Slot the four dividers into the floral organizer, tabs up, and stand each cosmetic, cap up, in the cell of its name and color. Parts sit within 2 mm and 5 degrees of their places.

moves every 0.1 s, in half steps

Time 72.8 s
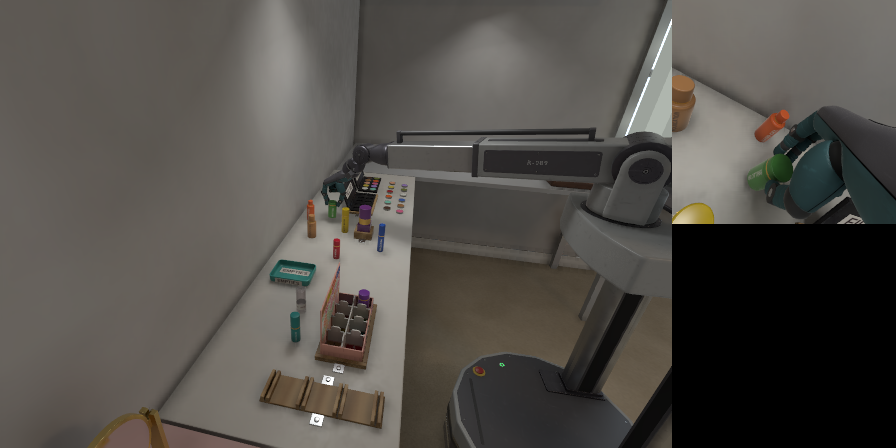C527 R498637554500600500411500546028t515526622i524568623m506568622r491530574l482532566e545582531

hold
R494478482500498500500
R491458459500494500500
R489452430500492500500
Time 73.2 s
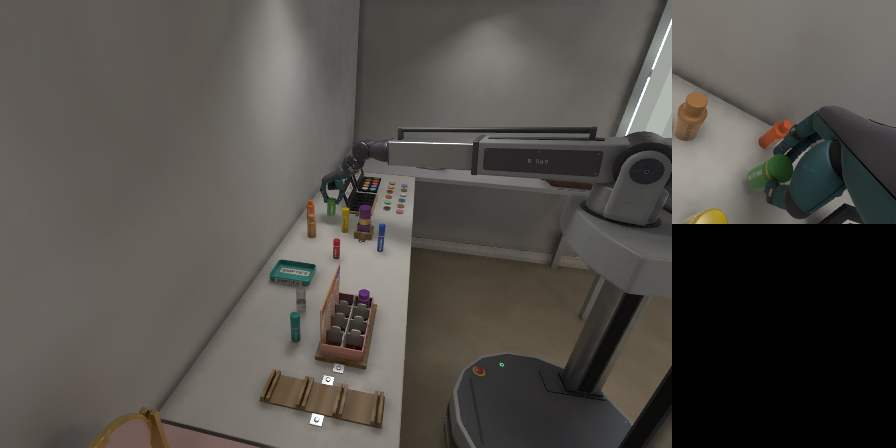C527 R497631548500600500410500543027t515526622i524568623m506568622r491530574l482532566e545579528

R488460411500494500500
R490468399500494500500
R496474394500494500500
R500480393498494500500
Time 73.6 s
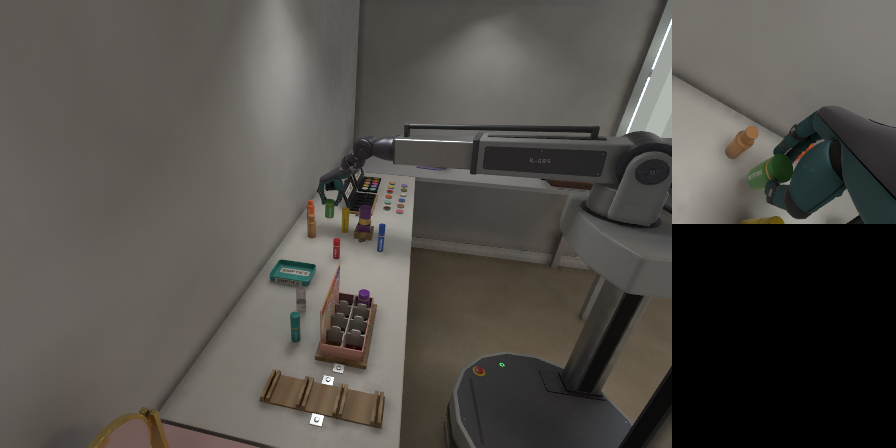C527 R496625527500600501408499539027t515526622i524568623m506568622r491530574l482532566e546572511

R502484394498494498500
R506486395498494498500
R510488394500494500500
R514490394500494500500
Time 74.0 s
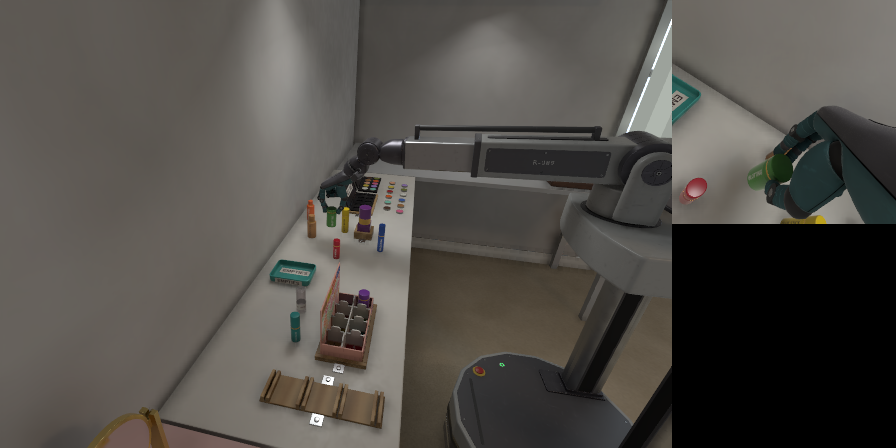C527 R498622504500600501407500536027t515526622i524568623m506568622r491530574l482532566e548570492

R518490395498494500500
R520492396498494500500t502503499
R520492394498494500500
R522492394
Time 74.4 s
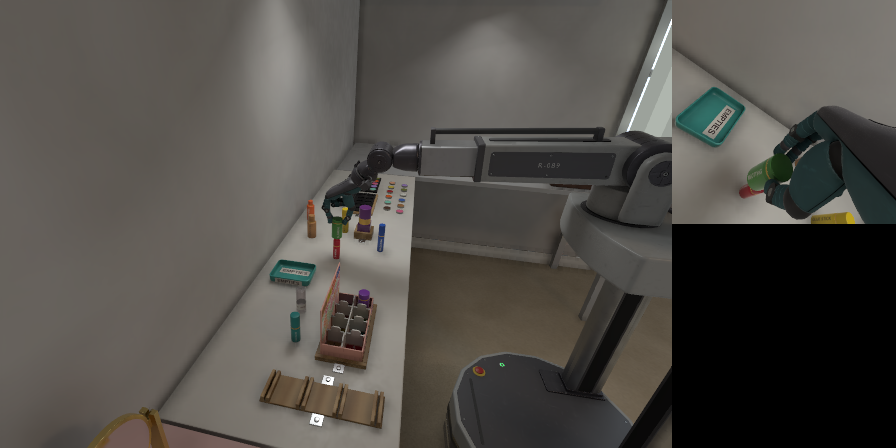C527 R503620482500600501405500532027t516526622i524568623m506568622r491530574l482532566e554568474

R522492394498496500500
R524494395498494500500
R524494397498494498500
R524496397500494498500
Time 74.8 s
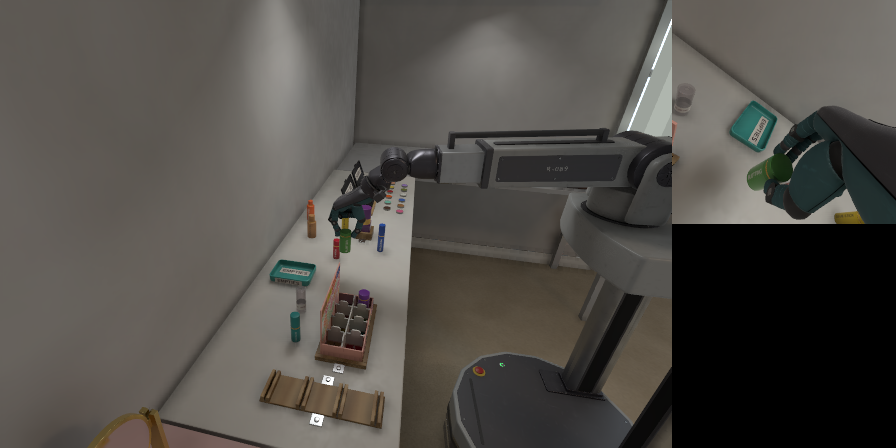C527 R508618460501600501404501529027t516526622i524568623m506568622r491530574l482532566e560566456

R522496396
R520498396498496500500t499503499
R518498395498494500500
R518502395498494500500
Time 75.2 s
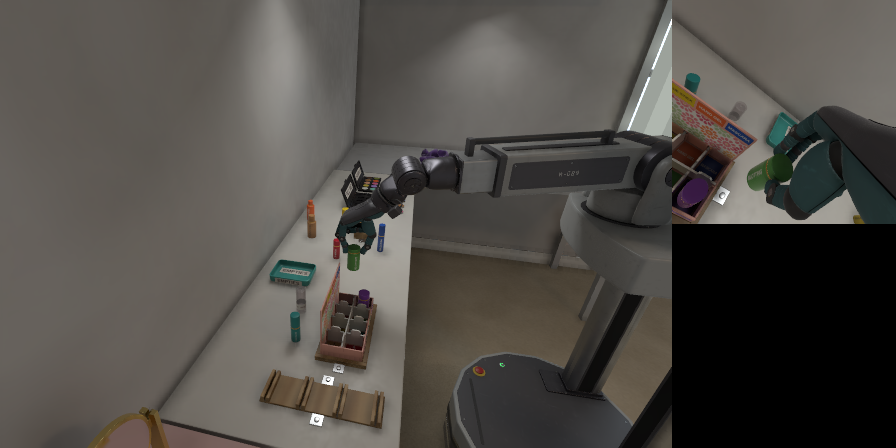C527 R513618438501600501403500525027t515526621i524568623m506568622r491530574l482532566e565566438

R516506395498496500500
R511516398498496500500
R506528403498494500500
R502540429
